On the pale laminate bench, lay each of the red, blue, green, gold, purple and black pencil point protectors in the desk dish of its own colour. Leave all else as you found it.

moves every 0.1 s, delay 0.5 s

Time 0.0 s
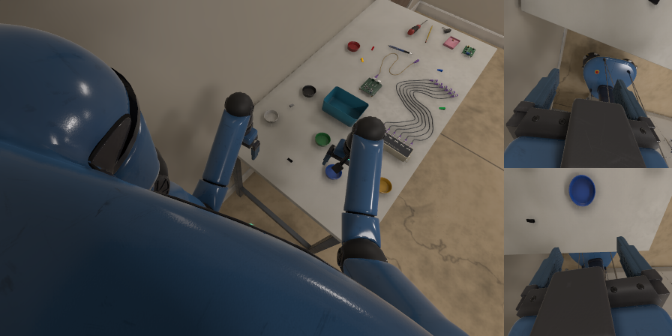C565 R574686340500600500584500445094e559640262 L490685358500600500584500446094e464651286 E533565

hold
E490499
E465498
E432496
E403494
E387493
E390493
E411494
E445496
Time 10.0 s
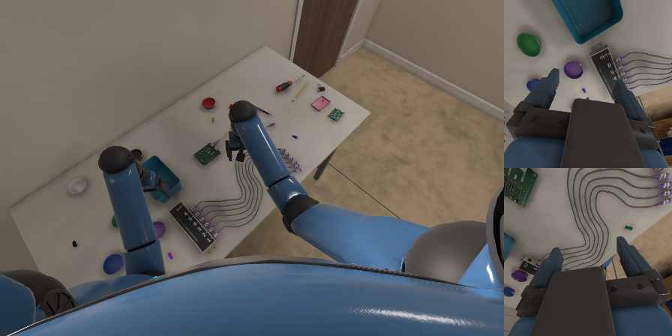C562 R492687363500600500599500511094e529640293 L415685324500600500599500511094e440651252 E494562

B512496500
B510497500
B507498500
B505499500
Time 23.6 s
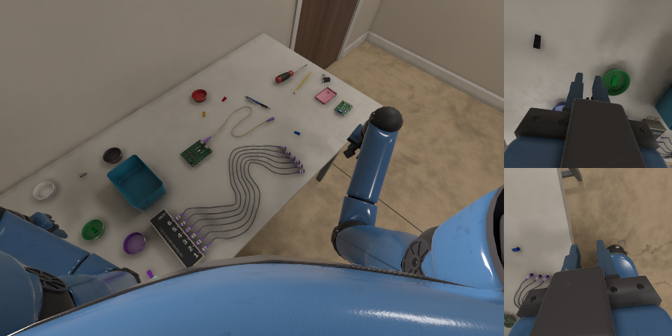C562 R589679363507598519575508434030e560648281 L347684286495600505569500572019e419648253 E494562

L488504493
hold
hold
L500499500
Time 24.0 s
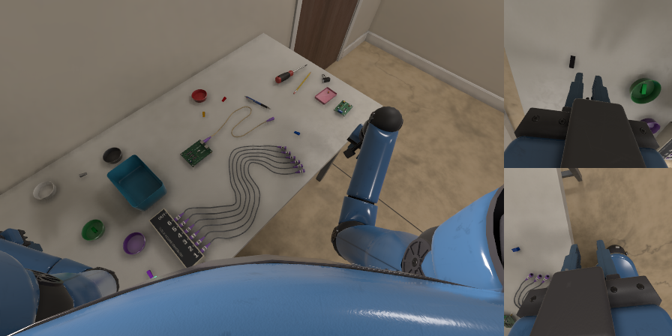C562 R589679363507598519575508434030e560648281 L332687277496600506575499566019e409645252 E494562

hold
L500503500501500500511
L500514500
L500523500500499500500
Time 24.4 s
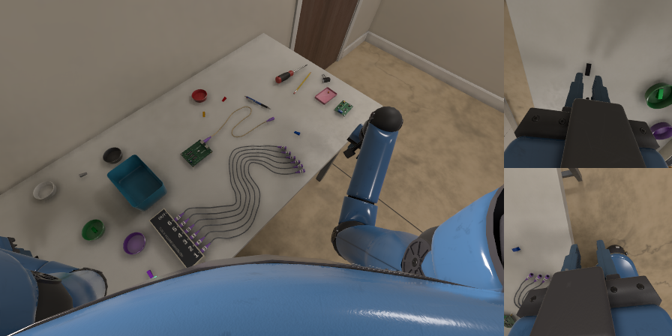C562 R589679363507598519575508434030e560648281 L328689274495600506576500564019e407644252 E494562

L500521500
L500516500
L501511500
L501507500
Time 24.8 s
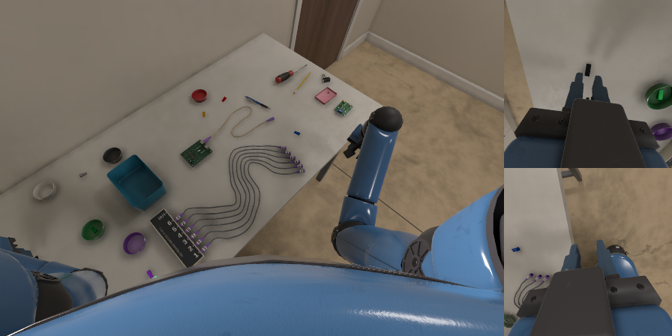C562 R589679363507598519575508434030e560648281 L327692275495600506576500564019e407644252 E494562

L500503500
hold
hold
L500500500500500500470
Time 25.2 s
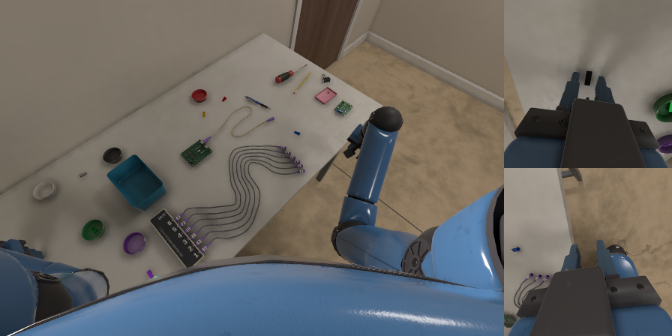C562 R589679363507598519575508434030e560648281 L328699275495600506576500565030e408644252 E494562

hold
hold
hold
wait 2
L500497500
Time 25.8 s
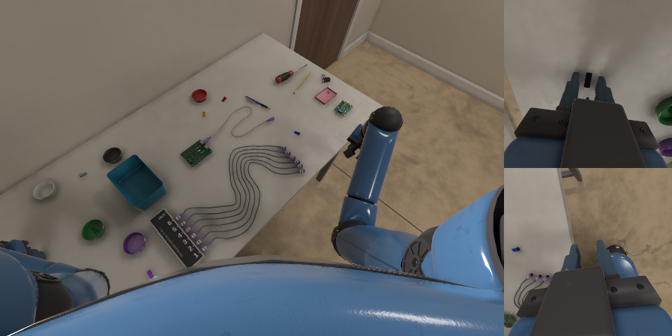C562 R589679363507598519575508434030e560648281 L328700275495600506576500565030e408644252 E494562

L500490500
L501483503
L505477512
R500500500 L509476524
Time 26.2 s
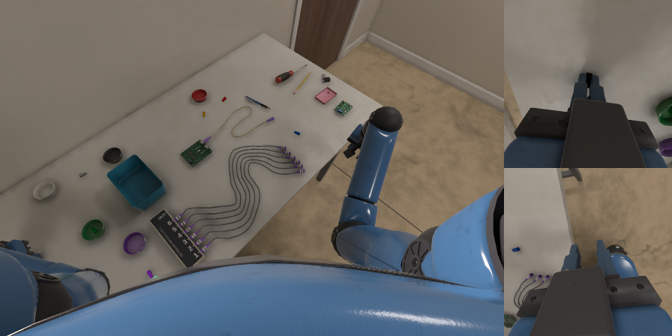C562 R589679363507598519575508434030e560648281 L327700275495600506576500565009e408644252 E494562

L514479536501500501500
L516483545501499501500
L518487548
L518489548501499500500
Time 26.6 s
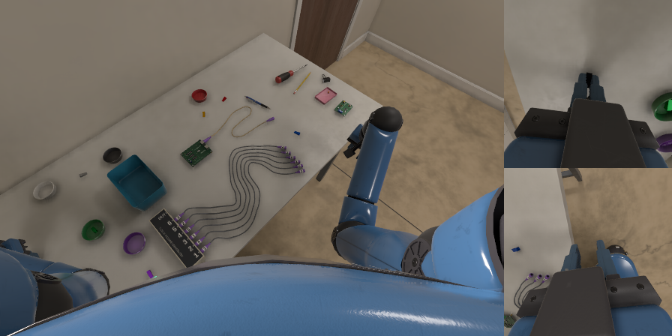C562 R589679363507598519575508434030e560648281 L328695276495600506576500565009e408644253 E494562

L518491548
L517493549502499501500
L518496549
L519498549502499501500
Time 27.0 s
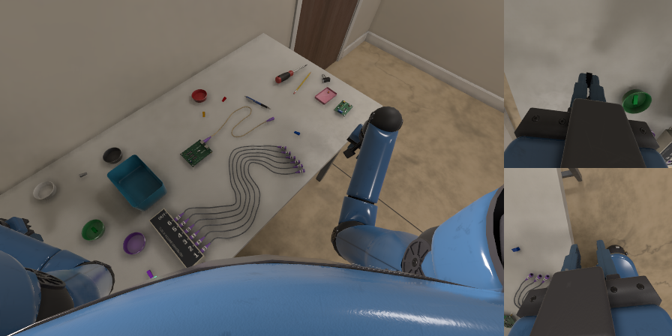C562 R589679363507598519575508434030e560648281 L334686293493600506575501566009e410644259 E494562

L518499549
L518501549
L518503549501499501500
L518505549502499501500
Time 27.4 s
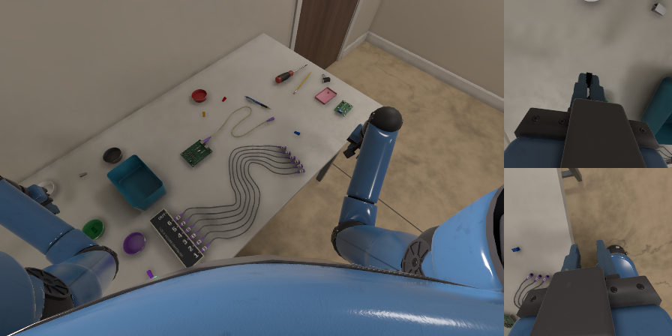C562 R589679363507598519575508434030e560648281 L342683315492599508574501567009e411642267 E494562

L518505548
L517505547502500501500
L516506545
L515506539501499501500
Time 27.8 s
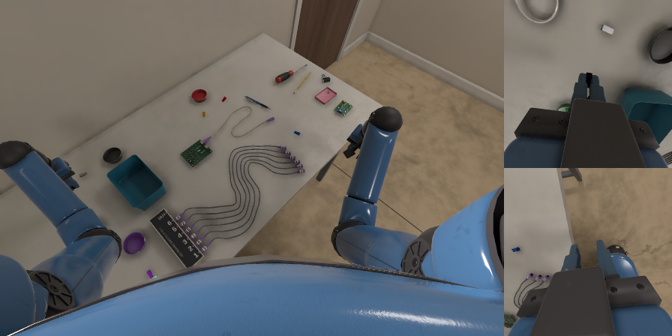C562 R589679363507598519575508434030e560648281 L350683337491599509574501568009e411638277 E494562

L512504531
L508503521
L503501510
hold
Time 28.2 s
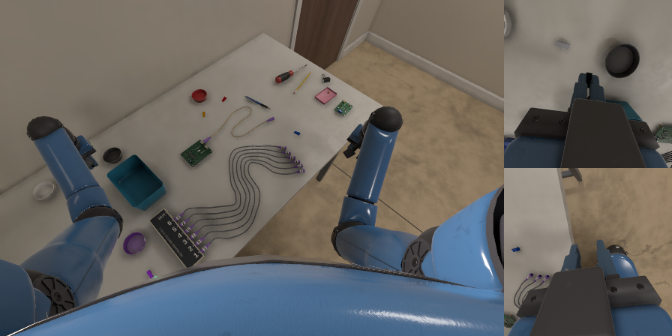C562 R589679363507598519575508434030e560648281 L358686358490599510573500568009e411632289 E494562

hold
hold
L500511499
L500522500
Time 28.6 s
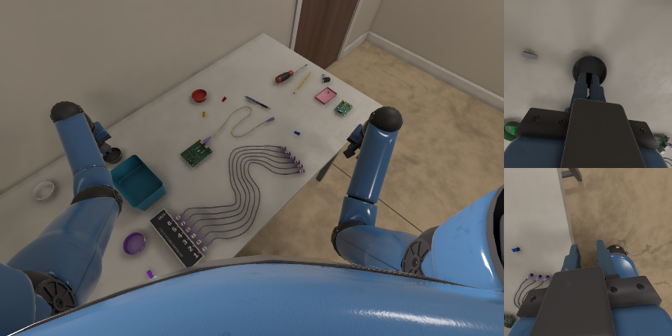C562 R589679363507598519575508434030e560648280 L362688370489599511572501569009e411627296 E494562

L500522500
L499517500
L500512499
L500507499
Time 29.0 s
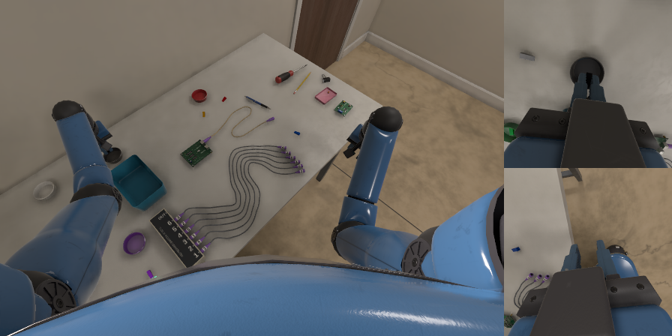C562 R589679363507598519575508434030e560648281 L362688370489599511572500569009e411627296 E494562

L500503500
hold
hold
hold
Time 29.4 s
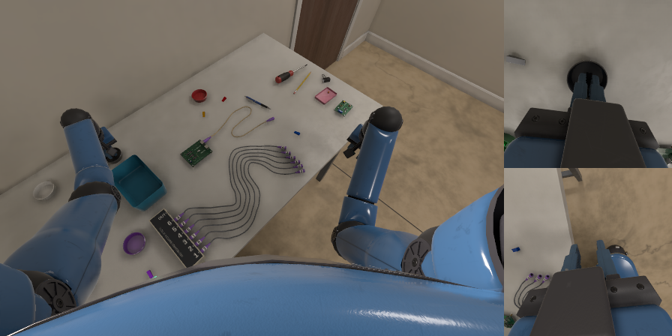C562 R589679363507598519575508434030e560648280 L362697370489599511572500569009e410626297 E494562

R493501505500496499500 L500500500500500500510
R487502511499491499500
R483502514498487499500
R481502516498484499500
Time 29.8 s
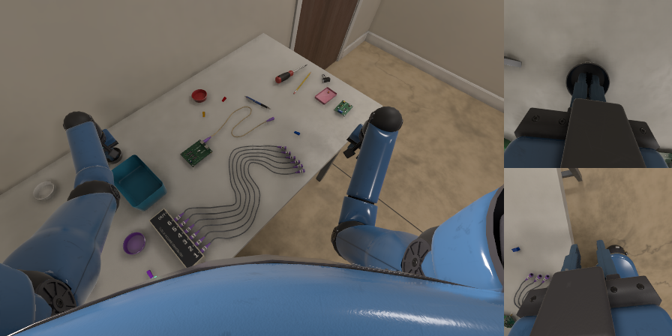C562 R589679363507598519575508434030e560648281 L362699370489599511572500569009e410626297 E494562

R481502516499482499500
R482502515499482499500
R483502514499482499500
R483501514499481499500 L500498499
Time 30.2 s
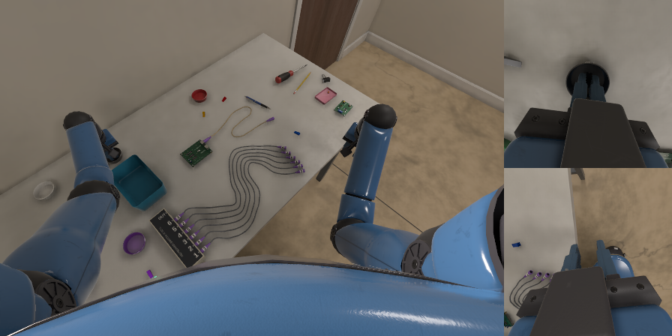C562 R584680367506598518582506443030e559647283 L362699370489599511572500569014e410626297 E494562

R483502514499481499500 L500489499
R484502514499482500500 L500479500
R485502513499482500500 L501471500499500498500
R485502512499482499500 L502468499498500496500
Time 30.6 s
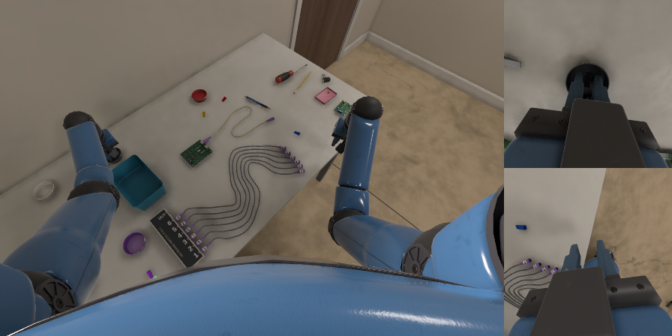C562 R576681374503598517595503468030e558645289 L362699370489599511572500569019e410626297 E494562

R484503512499481499500 L501471499499500496500
R484503513500481500500 L500478499499500497500
R485503513500482500500 L500488499
R484503513500482500500 L500496500
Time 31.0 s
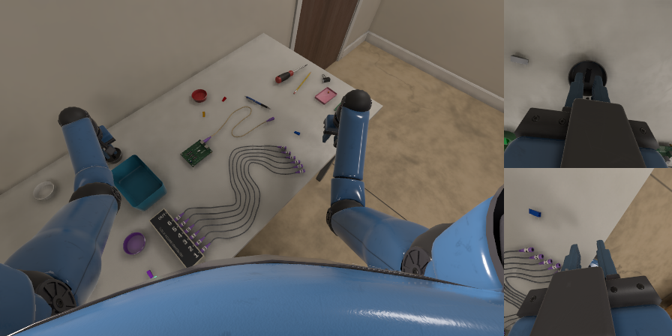C562 R569682380499599516600502497030e557643294 L362691370490599511572500569019e410626296 E494562

R484503514500481500500
R484504514501481500500
R483505514501482500500
R482505514501482500500
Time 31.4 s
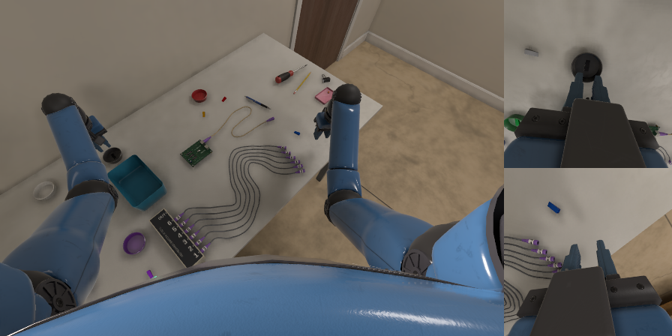C562 R562684386495599514597501525030e556640300 L363681370494599509572498569019e409625297 E494562

R482505515501483500500
R482506515501485500500
R484505513501488500500
R488503510501491500500
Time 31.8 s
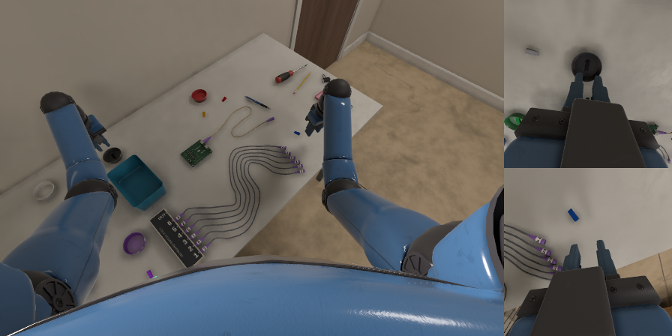C562 R554686392492599512585501552030e554636306 L363681370494599509572498569019e409625297 E494562

R493501505500495500500
R498500501
hold
hold
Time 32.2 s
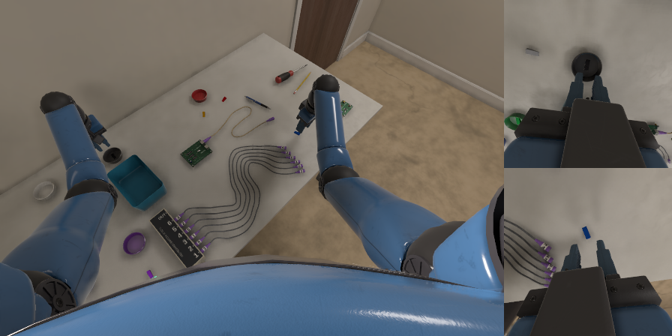C562 R546688399489599511571500570030e552631312 L363681370494599509572498569019e409625297 E494562

hold
R502512500
R503522500
R502522499
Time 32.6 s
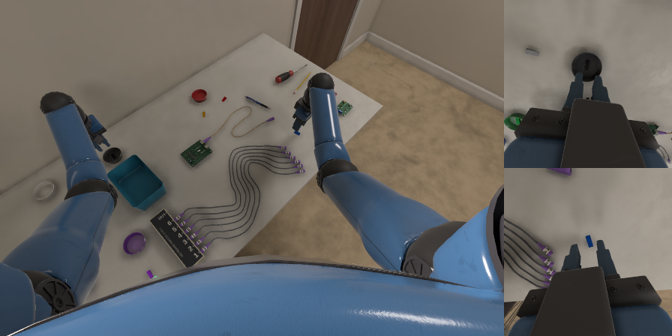C562 R545689400489599510568500574030e551630314 L363681370494599509572498569019e409625297 E494562

R501517500501499500500
R500512500
R500507500
R500503499
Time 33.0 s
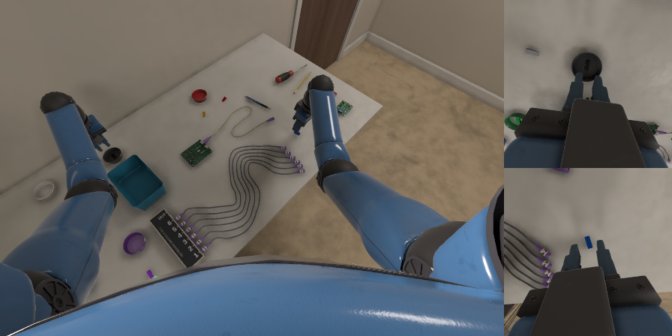C562 R545694400489599510568500573030e551629314 L363681370494599509572498569019e409625297 E494562

hold
hold
R500500500500500500470 L493495494500499500500
L485489487500497500500
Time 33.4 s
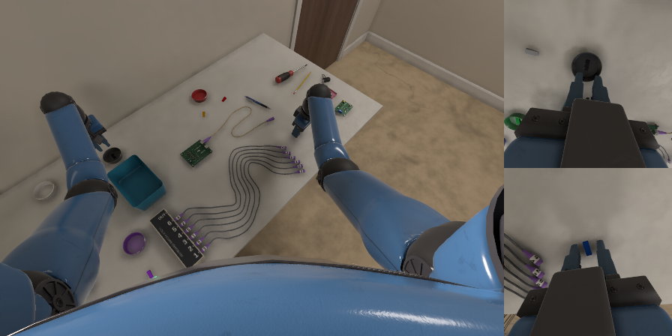C562 R545700400488599511567500574030e551629315 L363681370494599509572498569019e409625297 E494562

L478484481500495500500
L474482478500494500500
L472480476500493500500
L471479475499492500500
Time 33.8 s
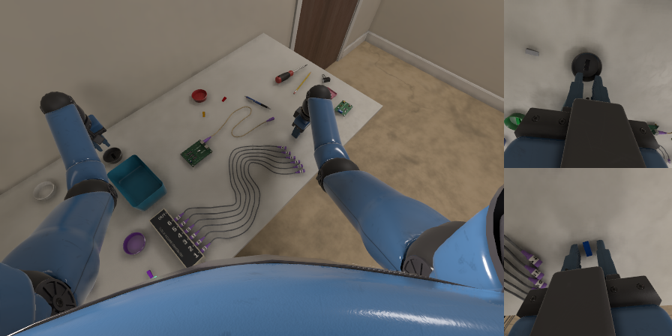C562 R545700400488599511567500574031e551629315 L361680369494599509572498569019e408625297 E494562

L470478474499491500500
R500498500 L470479475500491500500
R500492500 L471481476500492500500
R499484499 L474482478500494500500
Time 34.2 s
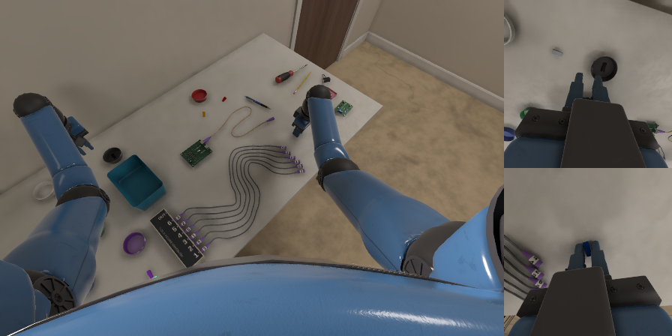C562 R545700400488599511567500574009e552629315 L351672360494599509565498576019e404626293 E494562

R492476496500498499500 L480485482500496500500
R483471492500496498500 L486489487500497500500
R471473487500493497500 L492494493
R461478482500491496500
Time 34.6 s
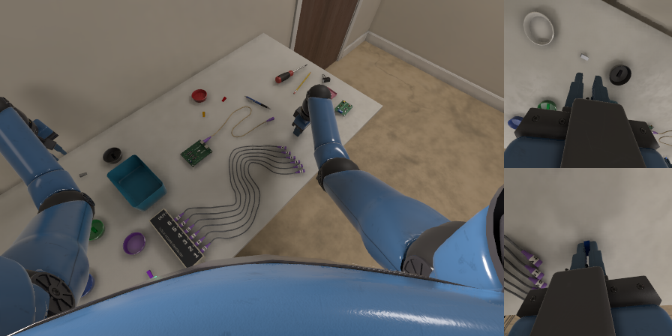C562 R545699400488599511567500574009e551629314 L337663348493599507555498584019e397623289 E494562

R456480480500490496500
R456480480500490496500
R459481481500491497500
R463482483500492497500
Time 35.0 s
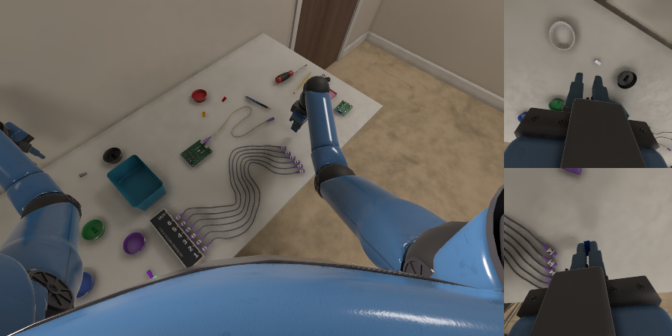C562 R538687397491599511563497578009e548633311 L331658343492599507551497586019e393622288 E494562

R471486487499494498500
R479490491499497499500
R489494495
R497498498500499500500
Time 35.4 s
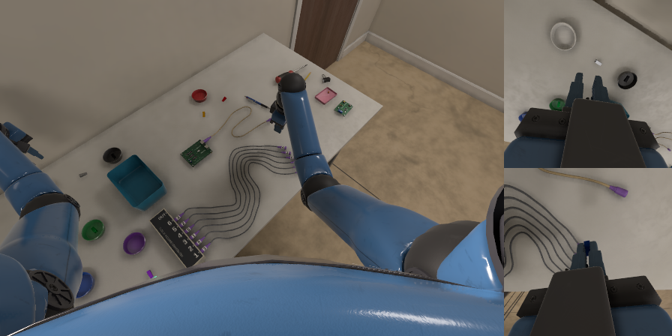C562 R519678388495599511550493586009e539636305 L331658343492599507551498586019e393622288 E494562

R500500500
hold
hold
B501499505
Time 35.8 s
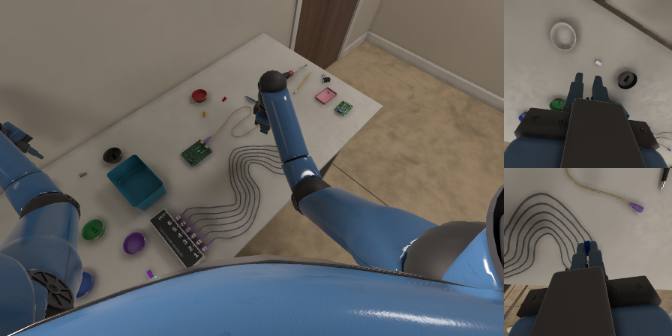C562 R509674384497599510545492589009e535635304 L331658343492599507551498586019e393622288 E494562

B501498513
B502496522
B503494531
B504493540
B505492548
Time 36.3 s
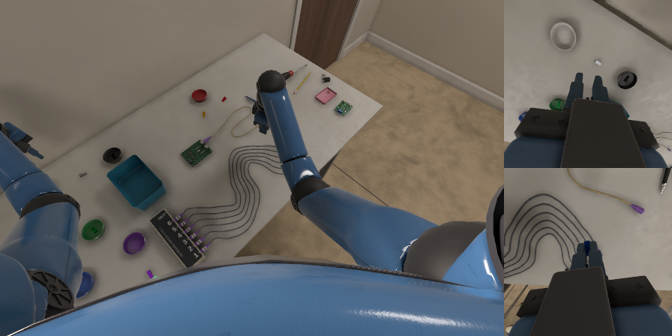C562 R509674384497599510544493589009e535635304 L331658343492599507551498586019e393622287 E494562

B506490555
B507489562
B507489567
B508488572
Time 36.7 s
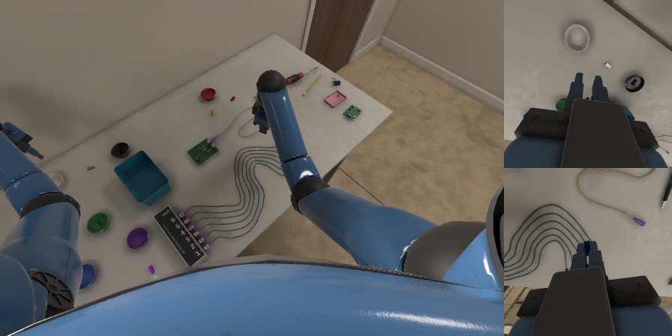C562 R509674384497599510544493589009e534635305 L331658343492599507551498586019e392622286 E494562

B508487575
B508487578
B508487579
B509486580
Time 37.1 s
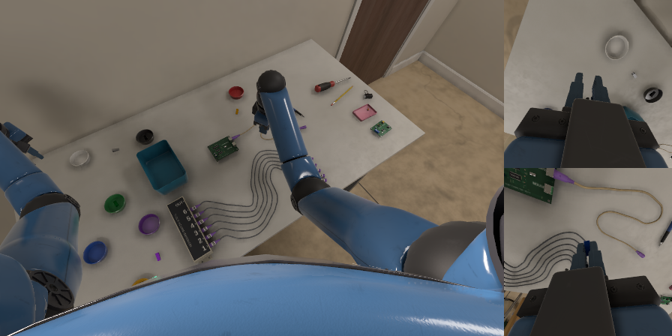C562 R509674384497599510544493589009e533635306 L331658343492599507551498586019e392622285 E494562

B509486578
B508487576
B508488574
B507488570
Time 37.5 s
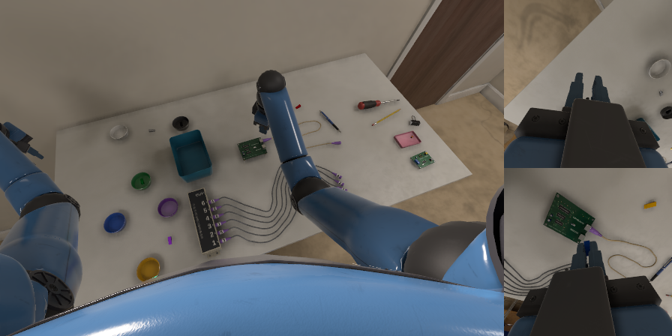C562 R509674384497599510544493589009e533635306 L331658343492599507551498586019e392622285 E494562

B506489564
B506490558
B506491551
B504492543
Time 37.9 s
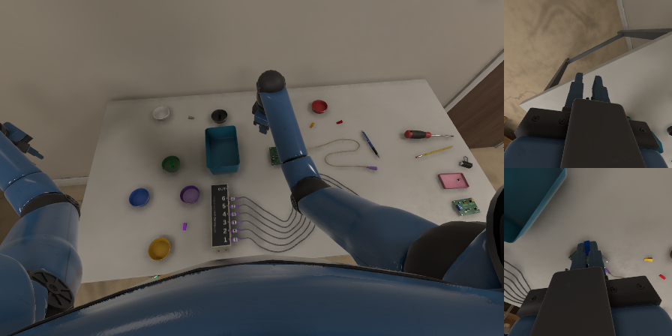C562 R509674384497599510544493589009e533635306 L331658343492599507551498586019e392622285 E494562

B503494534
B503496525
B502497517
B501499508
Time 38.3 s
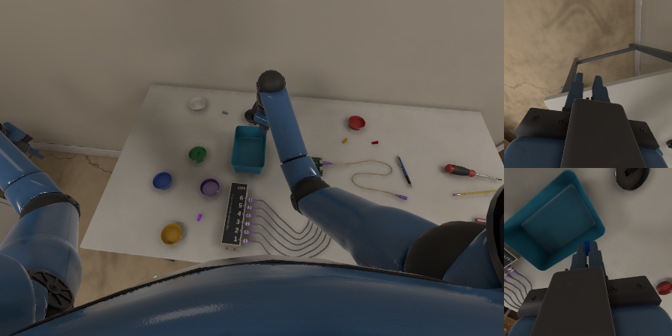C562 R509674384497599510544492589009e534635305 L331658343492599507551497586019e393622286 E494562

hold
hold
hold
R489501495500501500500
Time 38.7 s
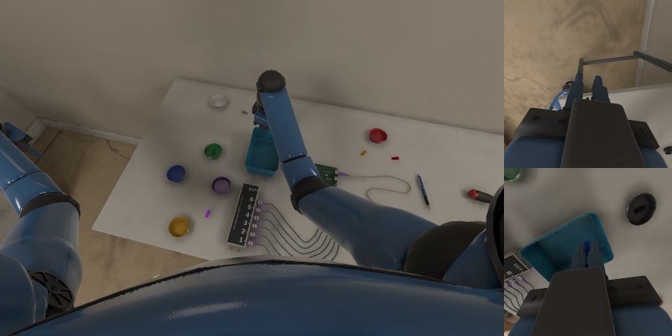C562 R509674384497599510544492589009e535635305 L331658343492599507551498586019e393622287 E494562

R477503490501503501500
R467505487501505502500
R461506485501506502500
R457506483501507502500
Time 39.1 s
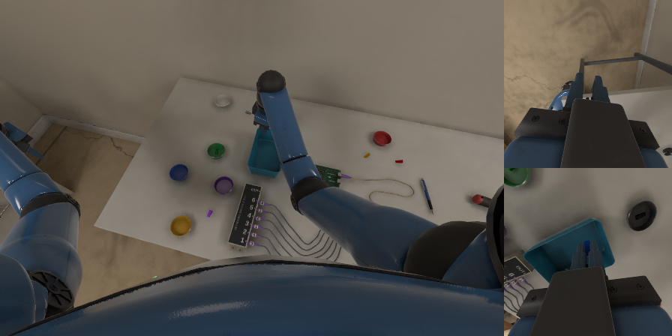C562 R509674384497599510544493589009e535635304 L331658343492599507551498586019e393622288 E494562

R455507482501508503500
R454507482501509504500
R454507481501510504500
R454507481501510504500
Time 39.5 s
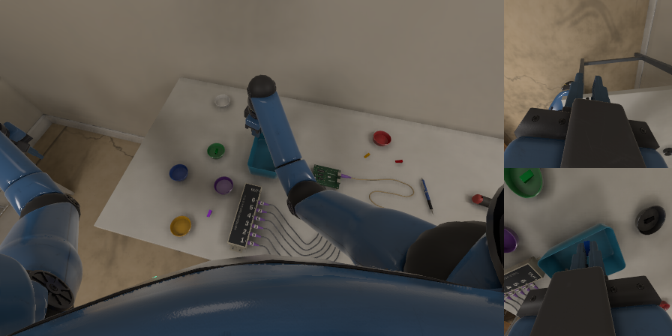C562 R498675379496599511550492586009e530636301 L331658343492599507551498586019e393622288 E494562

R454507482501509504500
R454507482501509504500
R455507482501510504500
R455507482501509504500
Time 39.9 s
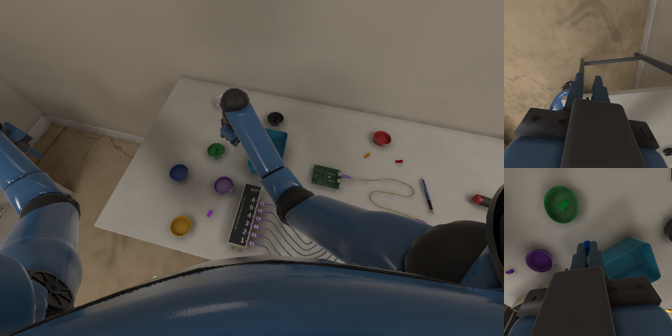C562 R478679371493599513561493579009e523636297 L331658343492599507551498586019e393622288 E494562

R455507482501508504500
R457507482501507503500
R461507484500506503500
R469505488500504503500
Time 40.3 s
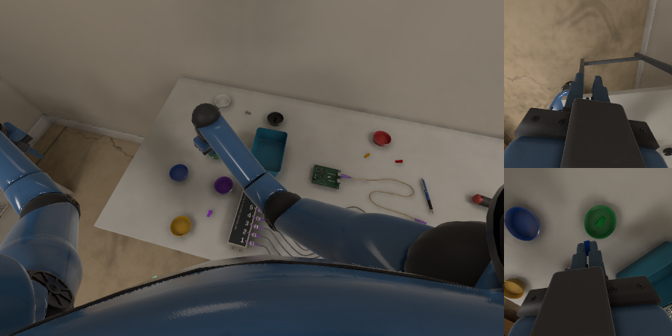C562 R457682363490598516572496569009e515634294 L331658343492599507551498586019e393622288 E494562

R479503491500503502500
R489502495
hold
hold
